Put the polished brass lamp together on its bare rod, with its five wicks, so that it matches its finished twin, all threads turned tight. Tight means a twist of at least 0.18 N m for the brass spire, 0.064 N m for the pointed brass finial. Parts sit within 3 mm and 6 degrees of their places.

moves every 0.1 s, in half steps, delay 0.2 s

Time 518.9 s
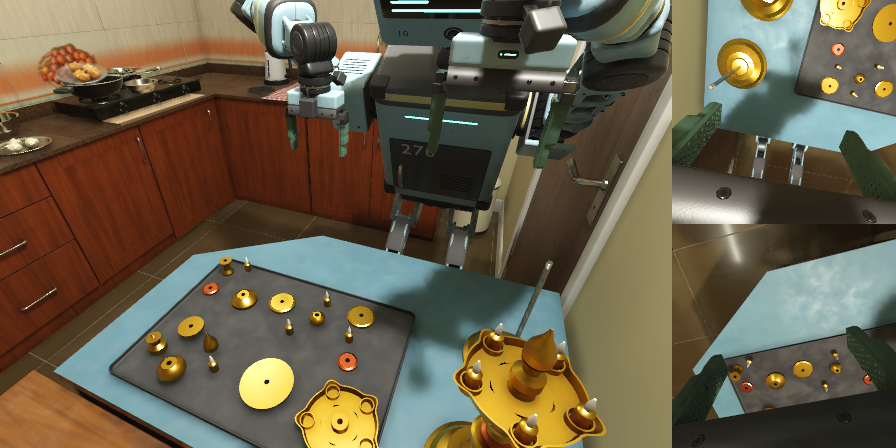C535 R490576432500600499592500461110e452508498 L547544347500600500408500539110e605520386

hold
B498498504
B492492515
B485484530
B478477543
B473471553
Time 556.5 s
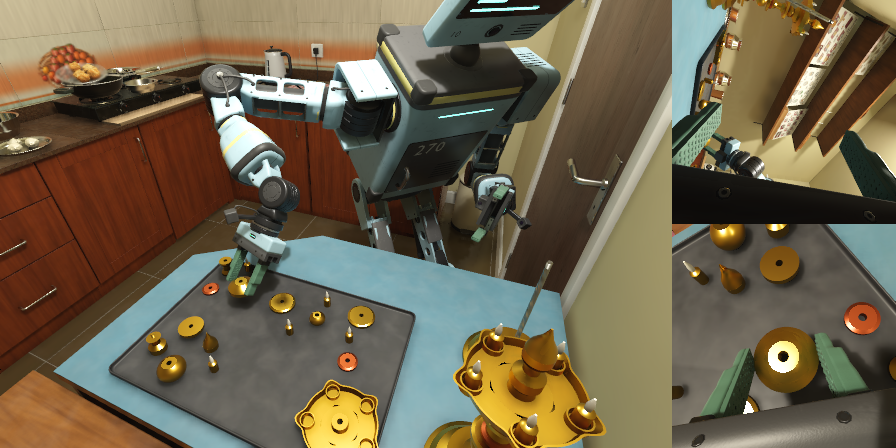C535 R447631383458577452425500566057e433549465 L590615421444479420524403508110e633643539

R583454455500482500500
R591462453500480500500
R591464453498478501500
R591464453498478501500
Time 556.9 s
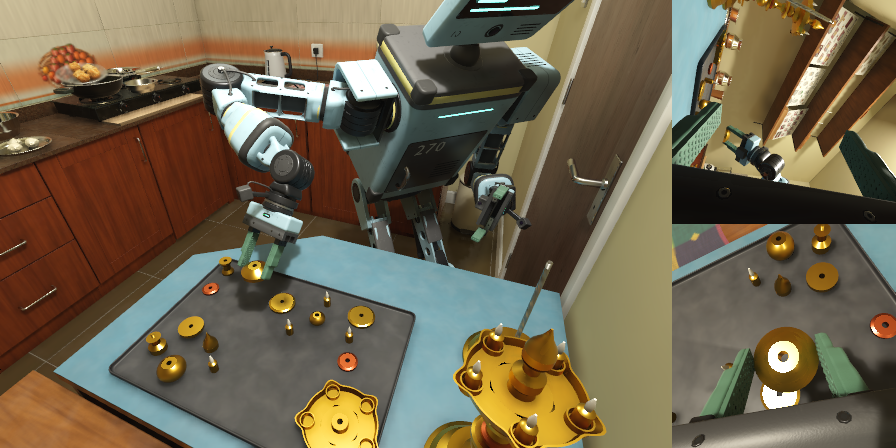C535 R461617376463577448418500557057e434549461 L590615421444479420524403508110e633643539

R593462453500476500500
R592462455500476500500
R592462457498478501500
R595462461498478501500
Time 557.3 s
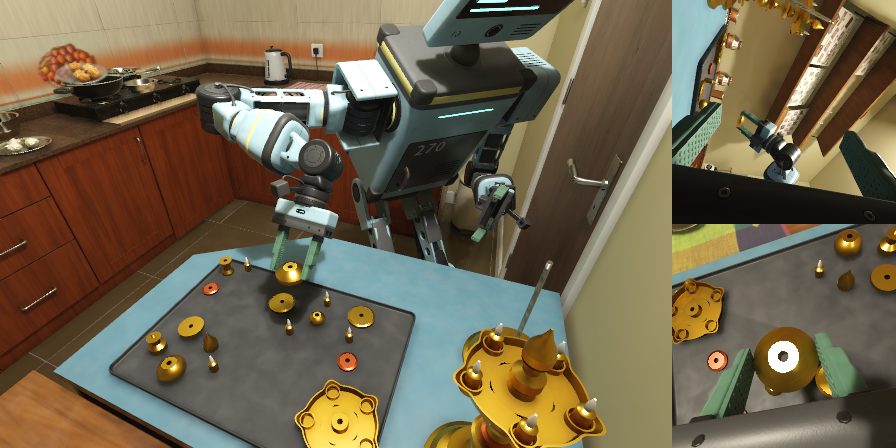C535 R483608365474577442409500541057e437558441 L590615421444479420524403508110e633643539

R596462465500476500500
R597462468500476500500
R598462470500476500500e548518421
R598462472499476498500e555514426
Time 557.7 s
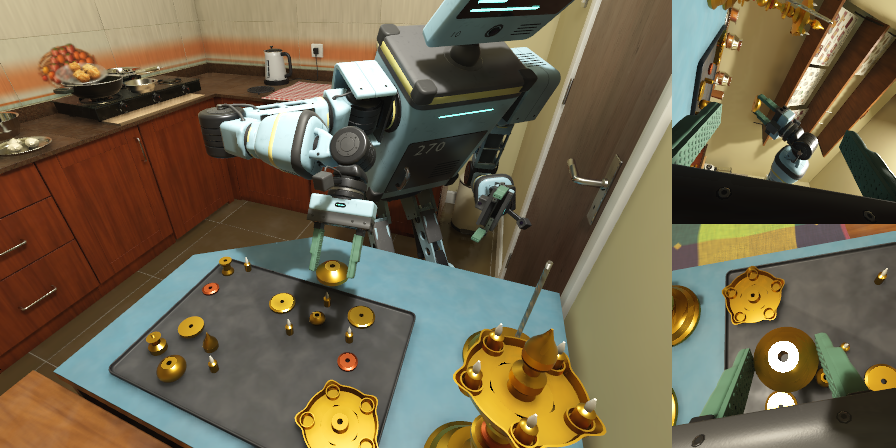C535 R501601358483577439404500527057e442563428 L590615421444479420524403508110e633643539

R599460474498476499500e560514429
R600464480498478501500e566512429
R603460481498478501500e571502432
R601460484500476500500e569496441
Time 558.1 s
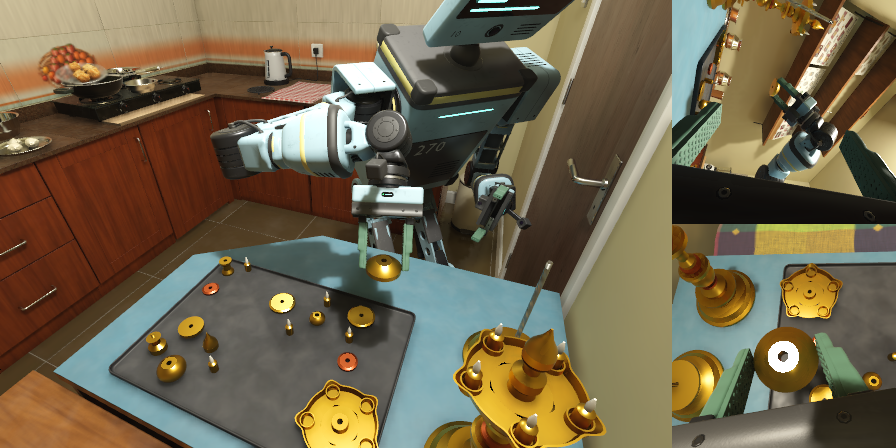C535 R522593352494577437400500509057e454567411 L590615421444479420524403508110e634643539

R600460486500476500500e571494446
R600460486499476498500e572492452
R602460488499476498500e575488456
R600464486499478498500e575486462
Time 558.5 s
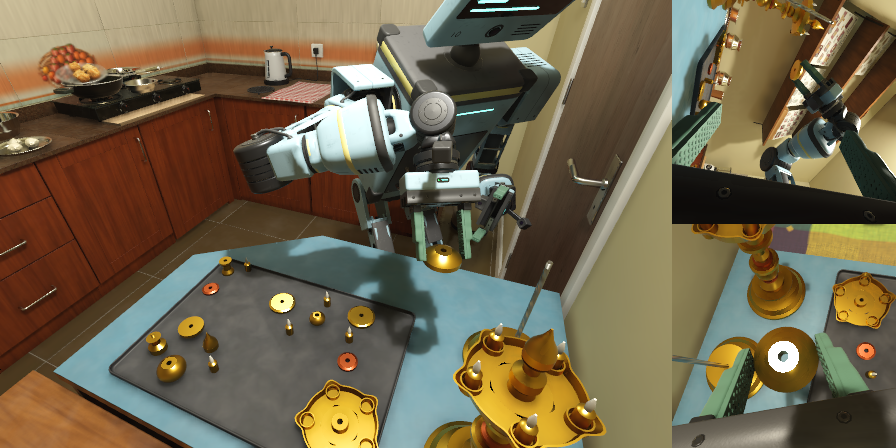C535 R544585348505577436400499492057e470567398 L590615421444479420524403508110e634643539

R595472485498480501500
R582486483498484499500
R568502484500488500500
R554508486500490500500
